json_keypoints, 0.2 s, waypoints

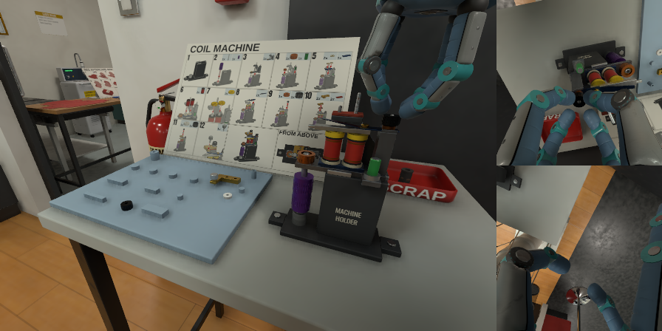R 403 -240 244, 0 -1 -100, -34 -94 1, 30, tips 0 -21 111, 94 0 111, 0 22 111, -93 0 111. L 431 -16 179, 5 6 -100, -56 83 3, 17, tips 0 15 122, 15 0 122, 0 -15 122, -16 0 122. Base. Head 22 24. Camera 162 35 214, 85 34 -41, 37 -93 0
{"right": {"points": [403.6, -239.1, 364.4, 411.8, -216.3, 244.3, 395.0, -263.2, 244.6], "thumb": [0.0, -21.5, 111.1], "index": [93.7, 0.0, 110.8], "middle": [0.0, 21.8, 111.2], "ring": [-93.3, 0.0, 111.1]}, "left": {"points": [425.6, -24.1, 298.9, 420.9, -1.0, 179.8, 441.9, -32.0, 178.8], "thumb": [0.0, 15.4, 122.1], "index": [15.2, 0.0, 121.9], "middle": [0.0, -15.4, 121.8], "ring": [-15.9, 0.0, 122.1]}, "base": [0.0, 0.0, 0.000], "head": [0.384, 0.420]}

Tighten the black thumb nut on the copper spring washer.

{"right": {"points": [403.7, -239.1, 364.5, 411.9, -216.4, 244.3, 395.1, -263.2, 244.6], "thumb": [0.0, -21.7, 111.1], "index": [96.8, 0.0, 107.8], "middle": [0.0, 21.9, 111.1], "ring": [-96.5, 0.0, 108.0]}, "left": {"points": [425.6, -23.6, 301.6, 414.4, -3.8, 182.0, 447.6, -28.0, 181.9], "thumb": [0.0, 17.4, 123.1], "index": [16.4, 0.0, 122.3], "middle": [0.0, -17.3, 122.9], "ring": [-17.0, 0.0, 122.6]}, "base": [0.1, 0.0, 0.000]}
